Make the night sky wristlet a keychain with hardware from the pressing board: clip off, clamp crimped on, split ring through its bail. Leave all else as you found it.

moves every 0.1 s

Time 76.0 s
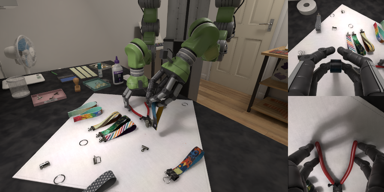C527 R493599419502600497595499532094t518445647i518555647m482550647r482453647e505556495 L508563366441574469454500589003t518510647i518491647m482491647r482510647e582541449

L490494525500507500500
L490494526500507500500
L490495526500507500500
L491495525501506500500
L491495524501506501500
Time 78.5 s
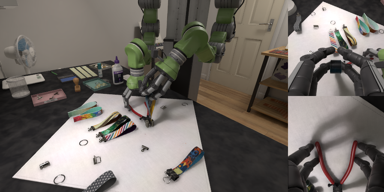C527 R493599419502600497595499532094t518445647i518555647m482550647r482453647e505556495 L502566384437574479468500595003t518510647i518491646m482491647r482510647e583546457

hold
L500501501
L500501501
L500503501
L500503500
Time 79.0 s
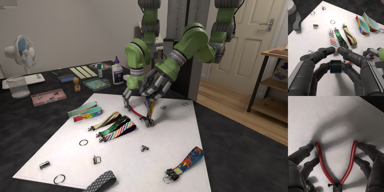C527 R493599419502600497595499532094t518445647i518555647m482550647r482453647e505556495 L502568384437574479468500595003t518510647i518491646m482491647r482510647e583546457

L500503500
L500503500
L500503501
L500503501
L500503500
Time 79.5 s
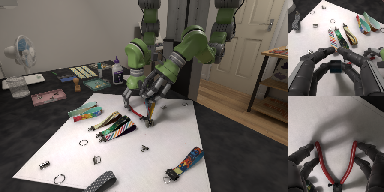C527 R493599419502600497595499532094t518445647i518555647m482550647r482453647e505556495 L502569384437574479468500595003t518510647i518491646m482491647r482510647e583547457

L501503499
L502502497
L502502497
L501502497
L501502498
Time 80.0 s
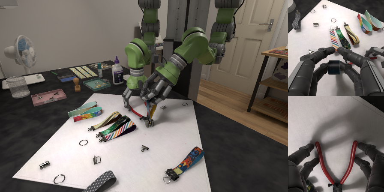C527 R493599419502600497595499532094t518445647i518555647m482550647r482453647e505556495 L502571382437574479468500595003t518510647i518491646m482491647r482510647e584547457

hold
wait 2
R501503501t500506500i500488501m500485499r500514499
Rt500516500i500474500m500472497r500527497
Rt500524499i500462497m500461493r500538493
R500504501t500521499m500462493r500538492
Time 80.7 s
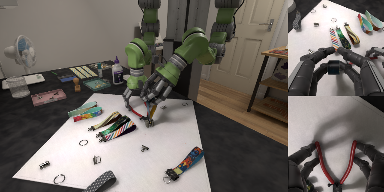C527 R493599419502600497595499532085t518450647i518551647m482547647r482454647e505556494 L502571382437574479468500595003t518510647i518491646m482491647r482510647e584547456

Rr500538492
Ri500466496
Rm500463493
hold
hold
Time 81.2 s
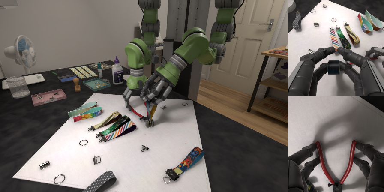C527 R493599419502600497595499532082t518452647i518549647m482546647r482455647e505556494 L503571382437574479468500595003t518510647i518491646m482491647r482510647e584547456

hold
hold
hold
hold
hold
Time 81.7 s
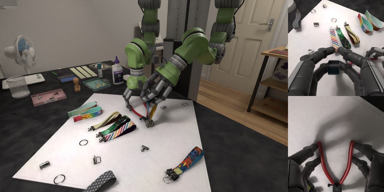C527 R493599419502600497595499532076t518454647i518546647m482543647r482457647e505556494 L503571382437574479468500595003t518510647i518491646m482491647r482510647e584547456

hold
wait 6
R500504502t500507500i500486500m500483498r500519498
R500503502t500499500i500500501m500500501r500500501
R500502503i500501500m500501500r500499500
R500501503t500499500i500502500m500501500r500499500 L500499501
